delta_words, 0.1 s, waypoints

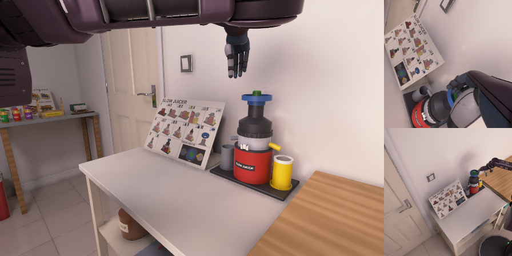R 116 -10 598, 0 100 0, 24 0 97, 70, tips 13 -2 104, 18 81 105, 3 80 105, -10 81 102, -23 81 89. Base. Camera 367, 0 24 97, 100 2 0

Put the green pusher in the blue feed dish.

done
